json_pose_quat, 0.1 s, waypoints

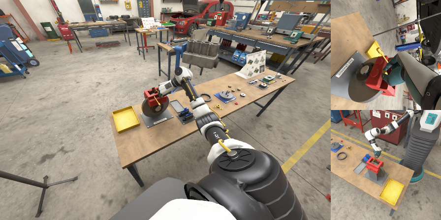R 584 -394 263, 51 -1 -86, 11 99 6, 0, tips 13 36 123, 16 57 126, 7 45 63, -10 43 56, -22 42 51. Base. Head -35 44. Camera 69 -54 748, 57 -41 -71, -58 -81 1
{"arm": {"position": [0.584, -0.394, 0.263], "rotation": [0.261, 0.063, 0.963, 0.012], "gripper": 0.000, "thumb": [0.013, 0.036, 0.123], "index": [0.016, 0.057, 0.126], "middle": [0.007, 0.045, 0.063], "ring": [-0.010, 0.043, 0.056], "little": [-0.022, 0.042, 0.051]}, "base": [0.000, 0.000, 0.000], "head": [-0.618, 0.774]}

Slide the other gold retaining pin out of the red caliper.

{"arm": {"position": [0.560, -0.392, 0.265], "rotation": [0.261, 0.064, 0.963, 0.011], "thumb": [0.020, 0.073, 0.102], "index": [0.025, 0.018, 0.100], "middle": [0.007, 0.044, 0.064], "ring": [-0.011, 0.043, 0.056], "little": [-0.021, 0.041, 0.051]}, "head": [-0.622, 0.764]}
